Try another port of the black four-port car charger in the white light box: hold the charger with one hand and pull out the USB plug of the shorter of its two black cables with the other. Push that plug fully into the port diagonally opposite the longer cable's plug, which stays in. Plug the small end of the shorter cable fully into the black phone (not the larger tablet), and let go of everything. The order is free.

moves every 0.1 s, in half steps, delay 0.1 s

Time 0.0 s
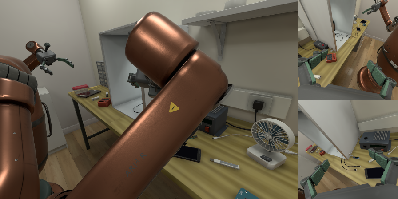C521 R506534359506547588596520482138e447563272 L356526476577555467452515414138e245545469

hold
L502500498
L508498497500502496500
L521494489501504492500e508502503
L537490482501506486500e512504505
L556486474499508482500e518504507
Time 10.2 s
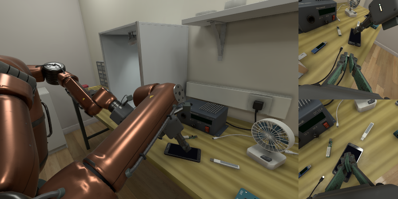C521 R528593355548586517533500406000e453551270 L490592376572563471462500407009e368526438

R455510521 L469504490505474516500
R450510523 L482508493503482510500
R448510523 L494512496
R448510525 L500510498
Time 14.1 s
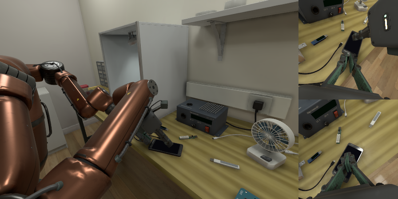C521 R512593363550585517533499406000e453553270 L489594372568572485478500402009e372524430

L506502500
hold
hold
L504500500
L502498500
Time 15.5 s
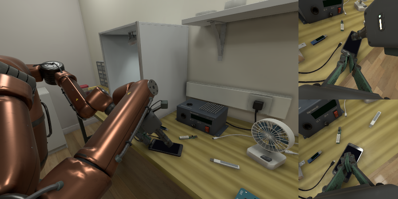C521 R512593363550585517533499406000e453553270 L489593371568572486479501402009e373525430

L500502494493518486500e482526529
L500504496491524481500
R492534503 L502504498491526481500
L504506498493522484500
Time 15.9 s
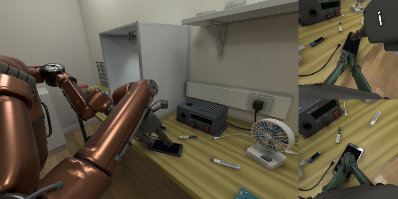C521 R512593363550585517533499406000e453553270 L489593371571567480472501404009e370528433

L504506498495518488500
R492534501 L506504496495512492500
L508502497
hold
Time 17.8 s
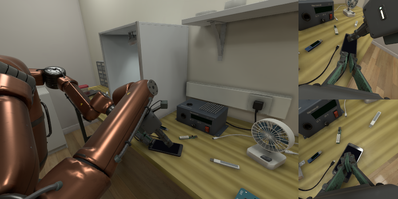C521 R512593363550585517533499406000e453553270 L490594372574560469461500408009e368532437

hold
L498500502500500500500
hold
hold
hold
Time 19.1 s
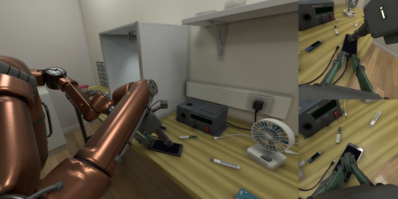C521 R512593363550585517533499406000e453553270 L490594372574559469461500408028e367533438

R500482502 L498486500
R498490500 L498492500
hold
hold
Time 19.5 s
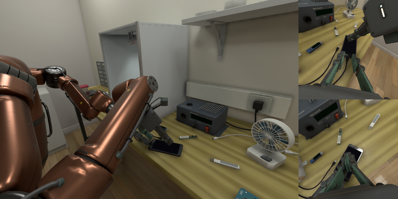C521 R512590363550585517533499406000e454552270 L490592372574560469461500408028e367531438

hold
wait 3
L496500500
hold
hold
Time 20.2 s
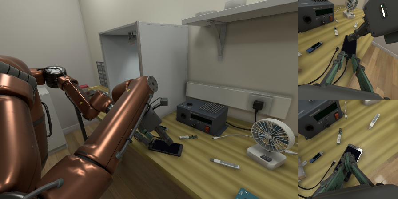C521 R512590363550585517533499406000e453552270 L490592372574560469461500408028e367531438

hold
R500498500 L500498500
R500490500e500498500 L500490500e502480496
R500476500e500494502 L500476500e505450492
R498460498e500484502 L498460500e505420484
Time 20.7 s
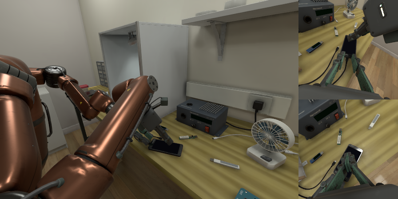C521 R512589363550585517533499406000e454552270 L490591372574560469461500408028e367530438

R498444498e502472502 L498444500e503400480
R498432500e506460502 L498432500502500500500e504388476
R498428500e510454503 L498428500e502390476
R500434500500500500500e508452503 L498434500e502404476
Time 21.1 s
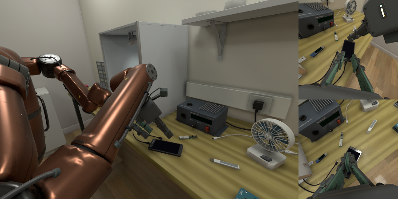C521 R512580363550585517533499406000e454548271 L490582372574559469461501408028e368516435

R500438500e506452500 L498440502e499414478
R500442502e506450500 L498442500e499420478
R498442502e506450500 L498442500e499424480
R498444500e506450500 L500444500e499428480
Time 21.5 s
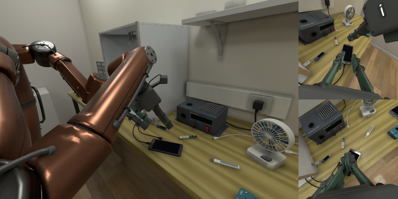C521 R512570363550585517533499406000e455540271 L490571372574560470461501408028e368500432

R498446500e504452500 L500446500498500500500e499434482
R500448500e504452500 L500448500e499436482
R500454502e502454500 L498454500e499444484
R500466502e500462500 L498468500e499458486
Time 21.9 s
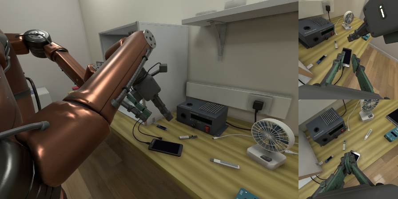C521 R512561363550585517533499406000e456532271 L490562372574559469461501408028e367488429

hold
R498494500
hold
hold
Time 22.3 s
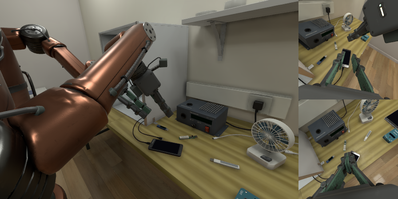C521 R512558363550585517533499406000e456527271 L490560372574559469461500408028e367483427

L498496502
hold
R500498500500500500536
R504498496504502498500 L492500505
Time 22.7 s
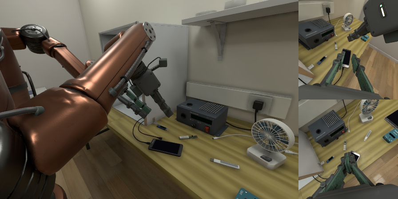C521 R512558363550585517533499406000e456527271 L490560372574559469461500408028e367483427

R511498493508504497500 L483500513500498500500
R523498483518508493500 L462502532500494498500
R538498474529512490500 L439502550498492498500
R548498465537516486500 L417506569498488496500
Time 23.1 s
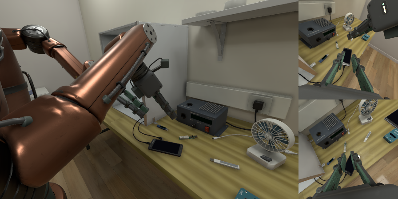C521 R515558361552583521531505405024e453529270 L486560375575559470463501407028e366483430

R555496461541516485500 L403506580498486496500
R557496460543518483500 L396508585498486494500
R557494460543518483500 L392508589498486494500
R557496460541518483500 L392510589498484494500
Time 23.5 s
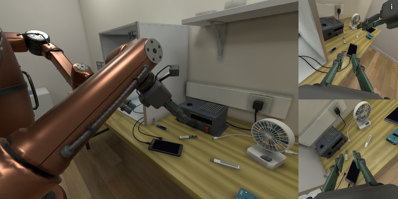C521 R524557355561572534523525406036e439538265 L471561388579557476470501404028e353486446

R555496459541518483500 L392508589498484496500
R555496459541518485500 L392508589500484496500e385530575
R555498459543518485500 L392510591500484496500e381532566
R557496460543518483500 L392512591500484494500e374536560
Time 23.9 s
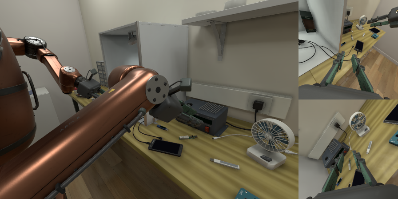C521 R533557349571557542517545412036e425547266 L453562403582554483479501402028e335491460

R557496460543518483500 L392510591498484494500e370532552
R557496460541518483500 L392510589498486494500e367530543
R555496459541518485500 L392510589498486496500e363530535
R555496459541518485500 L392510591498484496500e360530527
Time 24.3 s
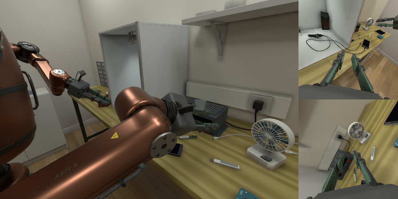C521 R543556342579539547514564424036e417555271 L435564418586551491488501401028e314497470

R555496459543518485500 L392510591498484494500e354530519
R557498460543518483500 L392510589498484494500e355528509
R557498458543518483500 L392510589500484494500e354526498
R557498458543520483500 L394510589500484494500
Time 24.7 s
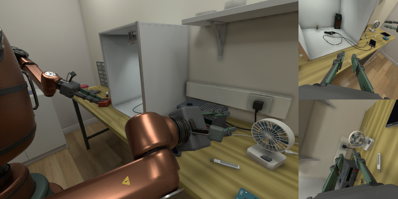C521 R552556336586520546513579441036e415560276 L417566433588548498498500400028e290501474

R557498454541520485500 L394510589500484494500
R557498456541520485500 L398510586498486494500
R555498459541520485500 L402508582498486496500
R546500467537518486500 L422506565498488496500
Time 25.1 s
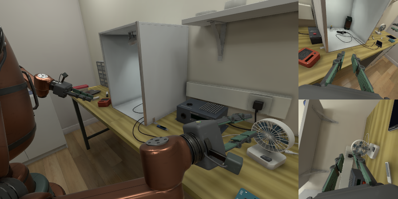C521 R562555328592502540516590460036e416568289 L400567448589545506506500400028e266505471

R536500476529514490500 L443504546
R521500483518510493500 L468504526500496498500
R511498493 L485502513
hold
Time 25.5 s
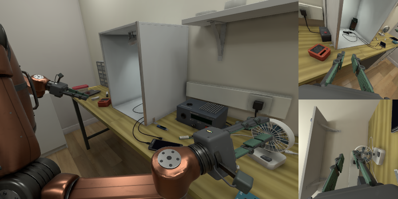C521 R567556324594491533518595473036e420575309 L390568455589544509511500401028e252508467

hold
R500498500500500500500
hold
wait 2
L500498498
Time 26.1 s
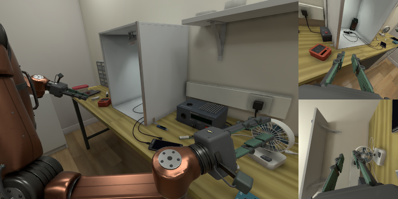C521 R568555324594490532519595474036e420576311 L390568456589544510511500401028e251508466

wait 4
R500496500500502500500
R502490498502504498500
R504480498506510496500
R508468497511514493500 L500500500
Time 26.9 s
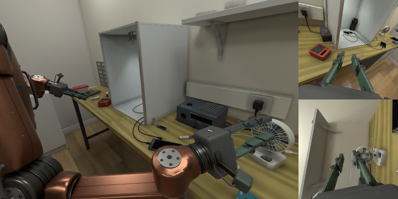C521 R568555324595490531519595474036e420576311 L390568456589544510511500401028e251508466

R509458493513520491500
R509450489517526489500e506512565
R505446482521532489500e505512574
R501442478525538492500e506510591
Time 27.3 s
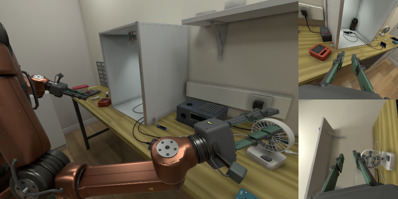C521 R570548322597483519521596479036e421577318 L390568456589544510511500401028e251508466

R494444472528542494500e507506607
R486452465532546496500e506502621
R475464460538550500500e505496631
R465478458542552505500e505490641
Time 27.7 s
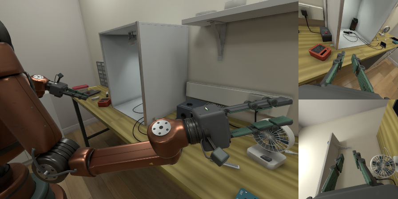C521 R569539317597479492520597490036e422578333 L390568456589544510511500401028e251508466

R452496461545552511500e502482650
R440516466549550517500e500470658
R427536477553548523500e495460662
R414556492556546532500e491448662
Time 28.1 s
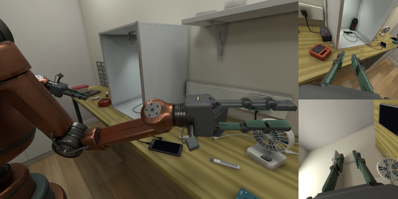C521 R561539311592491461514598511036e422576355 L390568456589544510511500401028e251508466

R403574514560542538500e488438658
R395588537563536542500e484428653
R388596561565530546500e480420647
R380598586565522550500e477414639
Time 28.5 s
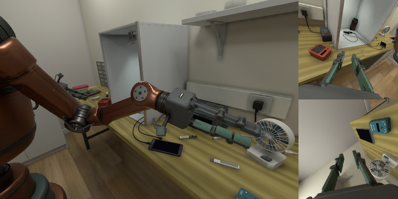C521 R545551313579525444500591542036e419568380 L390568456589544510511500401028e251508466

R375594610565514552500e471408630
R369586630565508552500e468402620
R368574646565502550500e467398610
R367558658563496550500e466398598
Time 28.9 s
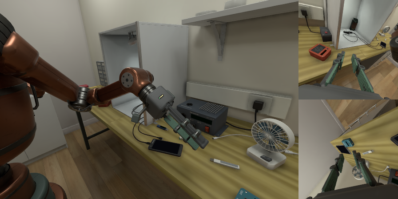C521 R524566331562564455482567572036e414554402 L390568456589544510511500401028e251508466

R369542662561490546500e464400586
R373526662557486544500e465402576
R378508654556482540500e468406564
R384496645550480535500e468412554
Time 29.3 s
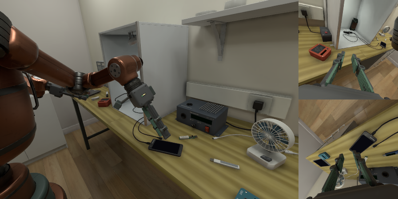C521 R503573357544588484465533587036e407538417 L390568456589544510511500401028e251508466

R393486631546480531500e471420544
R404480618540482527500e474430536
R417476601537482522500e480440529
R431476582531484518500e484450523
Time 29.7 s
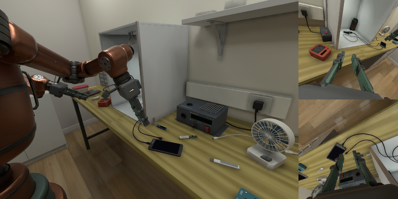C521 R485571379529595512452504588036e400525425 L390568456589544510511500401028e251508466

R446478563523486514500
R461484544517490511500
R476490527
hold
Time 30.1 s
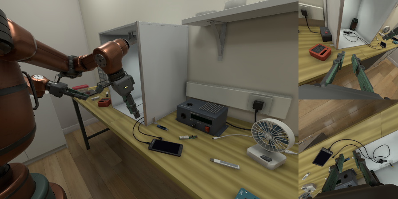C521 R476568389521594526446489584036e397518428 L390568456589544510511500401028e251508466

hold
hold
hold
R497500510506502502500e506484504
R493502522512506507500e507466511
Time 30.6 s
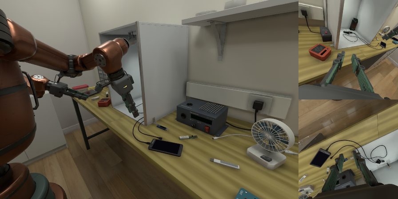C521 R476567390520594528446487583036e397517428 L390568456589544510511500401028e251508466

R487506543523510512500e515436521
R480508561531514516500e520412525
R477510575537516518500e526394528
R476510585539518519500e525404520
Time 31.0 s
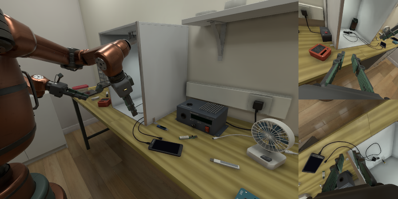C521 R473568397516591539452473583036e399508431 L390568456589544510511500401028e251508466

R478510591541518517500e515428513
R480508595541518517500e506452506
R483508601541518513500e494470502
R489506610543518511500e480484503
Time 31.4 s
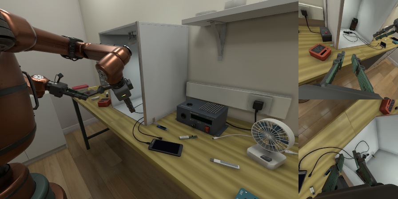C521 R470570413512581558464449579036e402495434 L390568456589544510511500401028e251508466

R494508620544518507500e470486502
R499506630542516503500e466484502
R507506637536512496500e460482501
R515504639529508490500e458486499
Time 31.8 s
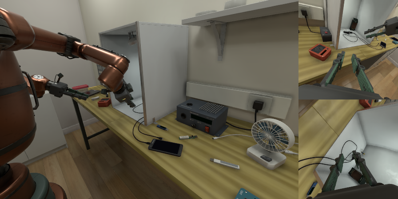C521 R469572433516565574474430567036e398492434 L390568456589544510511500401028e251508466

R525506638519502483500e460494497
R535504635508494476500e466500498
R540506623496484474500e478512497
R543506607486478469500e488516497
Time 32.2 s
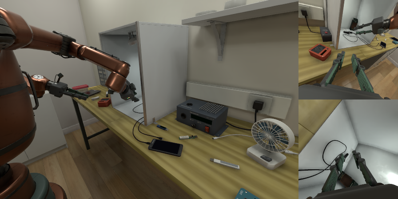C521 R473573456522555580467426559036e392490434 L390568456589544510511500401028e251508466

R542508587480472469500
R538508569476470470500 L502500500502500500503
R535508554472468472500 L504500500506498498500
R533510542472468476500 L508502501514496497500
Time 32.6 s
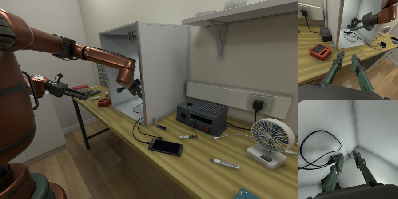C521 R480574470519561577447440560036e391493434 L390568456589544510511500401031e251508466

R530510534472468476500 L516506501524494496500
R528510528471468478500 L522510501534494494500
R527510524471468480500e528512500 L528512502543494493500
R525510522471466482500e532512498 L530512502547494493500
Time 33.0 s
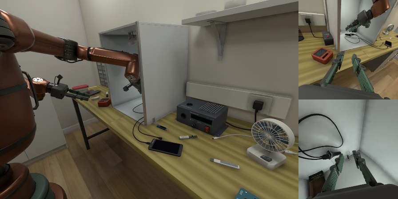C521 R485576476513571569429458556036e394497433 L393569456590540519514514402031e254511467

R523510518471466482500e534512498 L534510500546494495500
R521510515471466482500 L540508499546496497500
R521510511471466484500 L544510499546498499500
R519510509473464486500 L548510497548500501500
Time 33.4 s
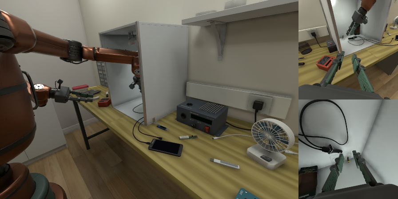C521 R489578479508581559415474547036e400499433 L399571456590530531518539410031e263518467

R518510507471464486500 L552508497548500503500
R518512505471464486500 L557506494548502507500
R516512505471464486500 L563506494545502511500
R516512503473464488500 L567506494545502513500
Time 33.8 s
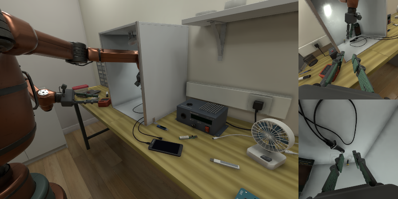C521 R492580481503589545406488531036e406502432 L408572456590523538516563424031e275523467

R514512501473464488500 L573506493543502517500
R516512499471464488500 L577504491543500521500
R514512499471464488500 L581502489538500525500
R514512499473466490500 L581502487536498526500
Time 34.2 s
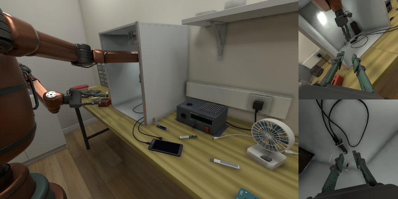C521 R495582481502595530401498511036e412505431 L420573455588521542508581442031e290524467

R510510499476472492500 L569500488528496524500
R508506499482478493500 L553500489521496519500
L528500496
R502500500496494498500 L512498499506500506500
